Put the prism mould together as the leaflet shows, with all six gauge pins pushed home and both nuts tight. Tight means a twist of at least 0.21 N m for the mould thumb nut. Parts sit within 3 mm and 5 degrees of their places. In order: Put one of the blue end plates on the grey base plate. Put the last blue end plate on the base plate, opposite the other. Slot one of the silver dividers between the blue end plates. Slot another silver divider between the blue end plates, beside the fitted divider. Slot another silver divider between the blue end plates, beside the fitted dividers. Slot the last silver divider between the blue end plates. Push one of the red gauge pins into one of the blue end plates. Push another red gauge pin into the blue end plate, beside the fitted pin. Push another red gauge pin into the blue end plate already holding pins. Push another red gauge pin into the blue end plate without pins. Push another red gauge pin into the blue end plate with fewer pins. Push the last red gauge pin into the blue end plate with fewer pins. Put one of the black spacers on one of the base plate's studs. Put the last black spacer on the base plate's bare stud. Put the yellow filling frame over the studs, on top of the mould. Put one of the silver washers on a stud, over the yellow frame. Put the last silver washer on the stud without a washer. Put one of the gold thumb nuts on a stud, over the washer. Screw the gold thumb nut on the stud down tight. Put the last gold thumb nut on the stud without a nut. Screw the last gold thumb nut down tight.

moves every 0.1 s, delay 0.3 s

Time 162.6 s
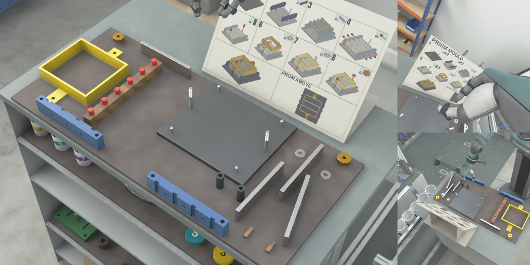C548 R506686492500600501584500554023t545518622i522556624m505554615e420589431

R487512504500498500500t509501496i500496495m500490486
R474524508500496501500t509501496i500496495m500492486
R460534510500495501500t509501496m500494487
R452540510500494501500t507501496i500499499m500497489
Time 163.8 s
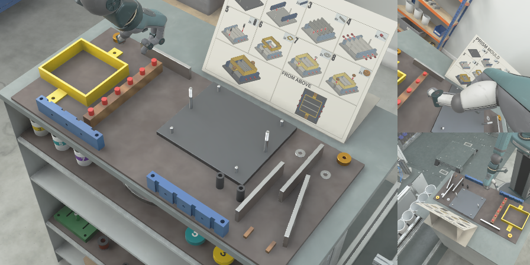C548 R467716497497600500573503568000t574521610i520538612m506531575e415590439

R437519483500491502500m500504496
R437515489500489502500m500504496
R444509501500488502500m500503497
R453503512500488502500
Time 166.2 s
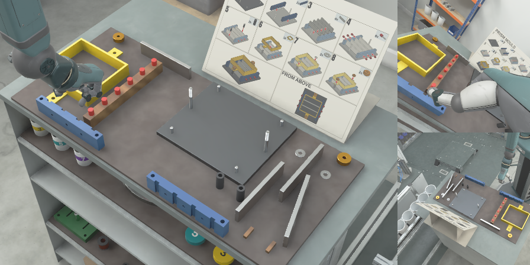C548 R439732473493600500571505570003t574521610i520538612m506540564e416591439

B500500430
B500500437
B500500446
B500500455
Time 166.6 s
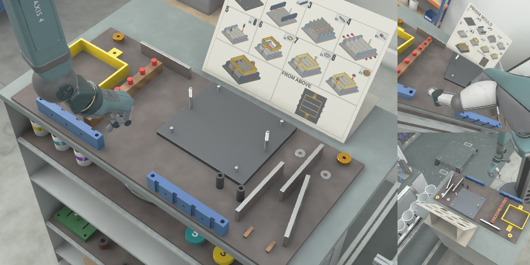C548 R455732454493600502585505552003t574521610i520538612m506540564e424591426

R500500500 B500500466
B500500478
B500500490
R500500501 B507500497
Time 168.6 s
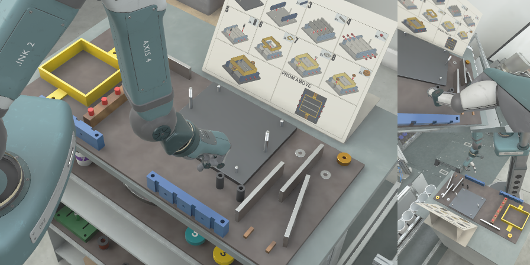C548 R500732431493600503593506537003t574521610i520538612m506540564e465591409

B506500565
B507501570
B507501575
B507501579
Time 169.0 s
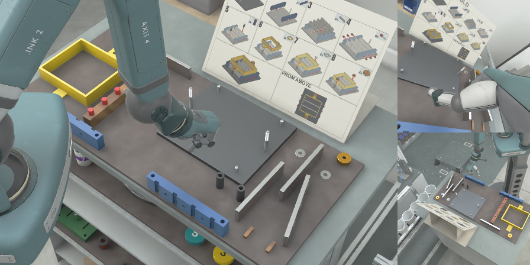C548 R494732445492600502586506550003t574521610i520538612m506540564e463591418

B508501581
B508501582
B508501583
B508501583
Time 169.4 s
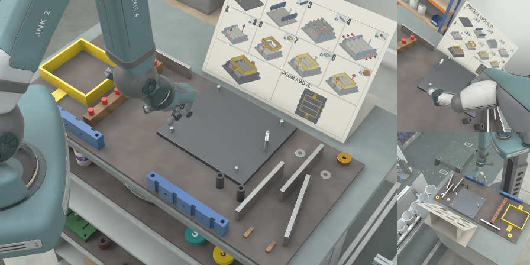C548 R482732464492600500573506568003t574521610i520538612m506540564e458591430

B508501581
B507501578
B507501575
B506501570
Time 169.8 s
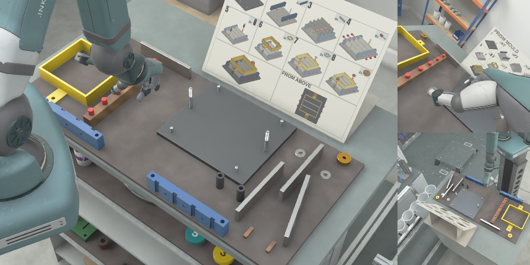C548 R465732481492600498555506584003t574521610i520538612m506540564e449591443

B506501564
B505501558
B505501552
B505500544
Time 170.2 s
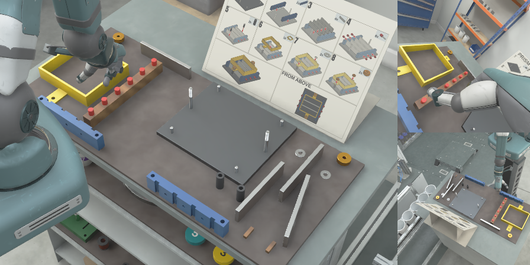C548 R445732493493600497535506594003t574521610i520538612m506540564e439591452

B504500535
R501500500 B503500527
B502500517
B501500507
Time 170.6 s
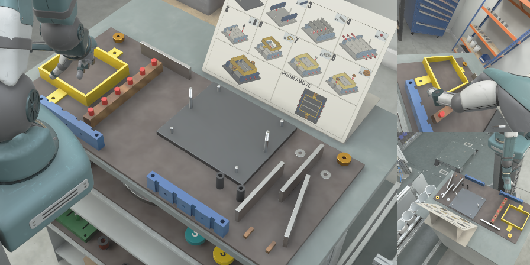C548 R431732498494600496520506598003t574521610i520538612m506540564e431591456

R501500500
hold
hold
R500505500492500500500 B500500500
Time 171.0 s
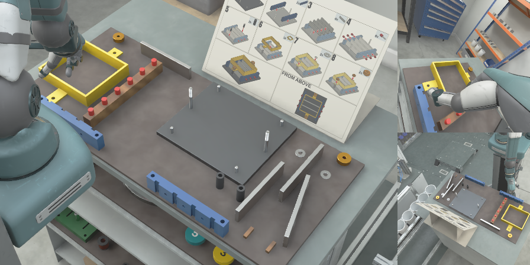C548 R426732499494600495514506599003t574521610i520538612m506540564e428591458

R501510501483500501500
R501514502476500501500
R501516502473500501500
R501514501475500501500
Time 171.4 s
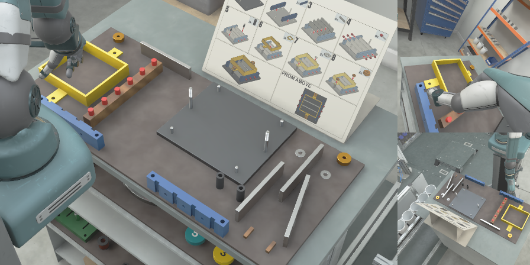C548 R426733499494599491514510599003t574521610i520538612m506540564e428591458

R501512500479501501500
R501510500484501501500
R501507500488500501500
R501504500493500500500
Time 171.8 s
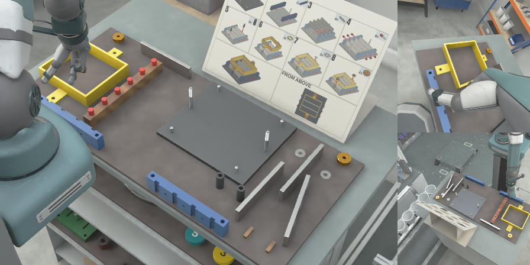C548 R426739499491588453514547587003t574521610i520538612m506540564e428597464

R500501500497500500500
hold
hold
R499504500501491500500
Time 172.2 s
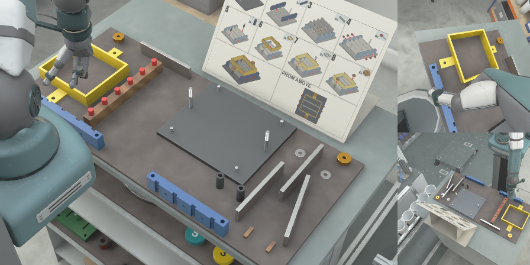C548 R426742498490580441514560579003t574521610i520538612m506540564e429602469

R498508499500481500500
R498512499500473500500
R497513498500469500500
R497513497500468500500
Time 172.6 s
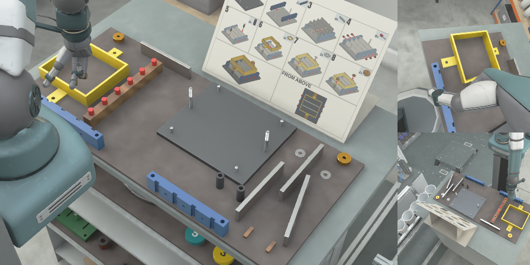C548 R426743498495580440506560580003t574521610i520538612m506540564e428603470

R497513497500469500500
R498511498500473500500
R498510498500478500500
R499507499501483500500
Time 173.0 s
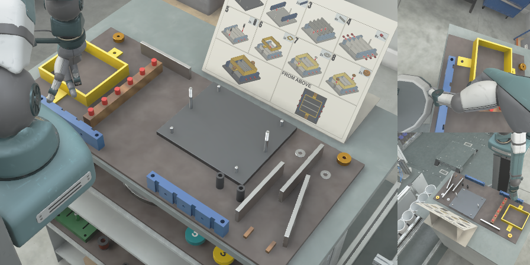C548 R426748497522580444471560574003t574521610i520538612m506540564e426607473

R499505499500487500500
R499503498500493500500
R500501499
hold
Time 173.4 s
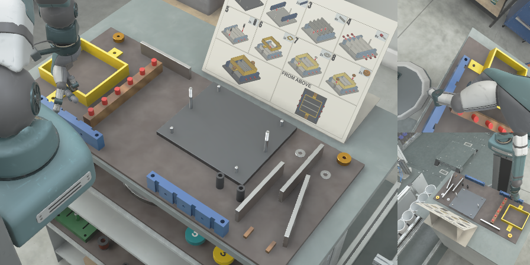C548 R426752497538580453450560562003t574521610i520538612m506540564e424610475

R500500500500500500500
R500500500t500493500
Rt498508501
Rt494524501
hold
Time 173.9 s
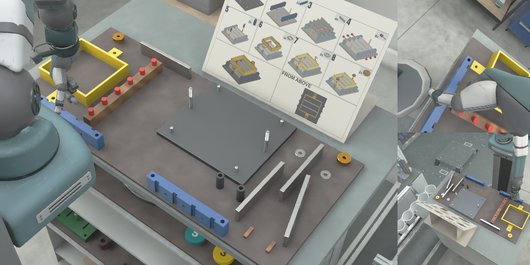C548 R426753497540580455447560560004t574521610i520538612m506540564e423610476

Rt495517500
Rt498507500
hold
hold
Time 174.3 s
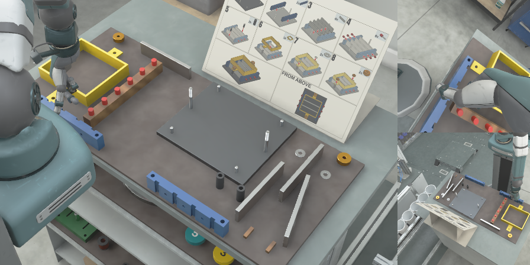C548 R426753497540580455447560560000t569541611i520538612m506540564e423610476

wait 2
R499509500
R498518500
R498522500
R499520500
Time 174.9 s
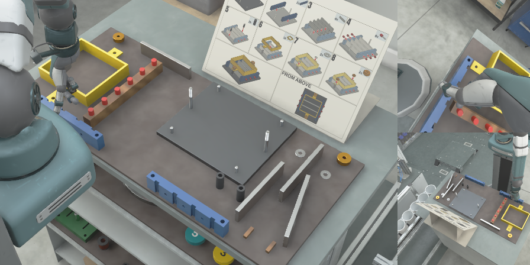C548 R426753497540580455447560560000t567545611i520538612m506540564e423610476

R500517499
R501514499
R501508500
hold
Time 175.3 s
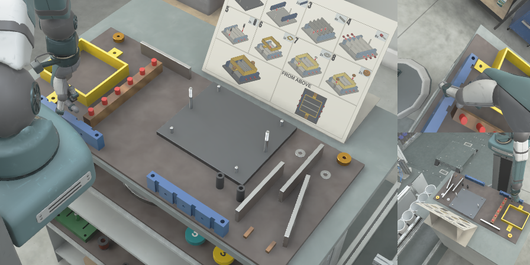C548 R425761497540580454447560560000t567545611i520538612m506540564e423617480

hold
hold
Rt476514501
hold
Rt475515500
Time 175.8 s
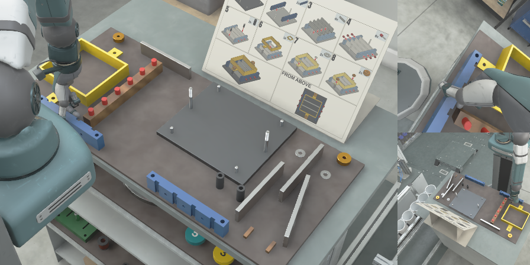C548 R425765497540580455447560560000t567545611i520538612m506540564e423620481

Rt477516497
Rt478519496i500498498
Rt478521495i499496497
Rt479522494i499494494
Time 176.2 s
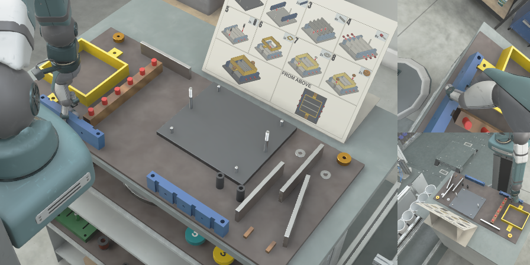C548 R425764496540580455447560560000t555550613i520539613m506540564e423620481

Rt479522495i498491492
Rt479521496i497489490
hold
hold
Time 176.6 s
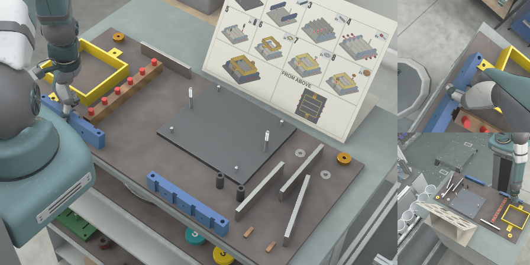C548 R425763497540580455447560560000t556551612i520541614m506540564e423620481

hold
R500497501
R500488501
R500478501
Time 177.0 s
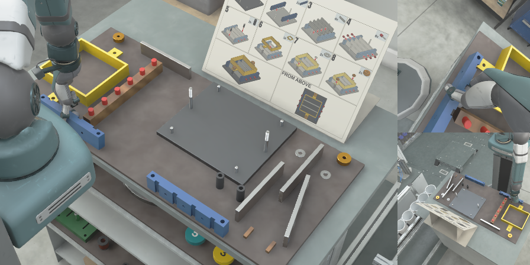C548 R425763496540580455448560560000t557550613i520540613m506540564e423620481

R500469500
R500469500
R499471501
R499482501
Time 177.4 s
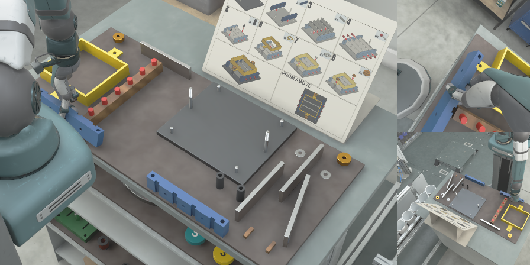C548 R425758497540580455447560560000t555553612i521545615m506540564e423616479

hold
hold
hold
R514493496501500500500
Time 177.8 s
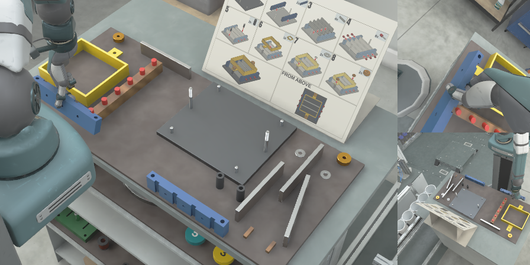C548 R425749497540580455447560560000t555553612i521545615m506540564e423608474

R530490491503500500500
R544488487504501500500
R549488486505501499500
R550489486505501498500
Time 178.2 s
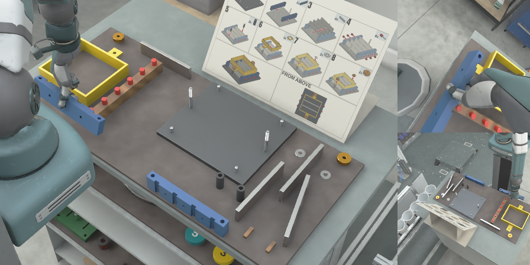C548 R429748496540581456447559561000t555553612i521546616m506540564e424607473

R550491485504502498500
R551493485504502497500
R552494485504502497500
R552495486504501496500
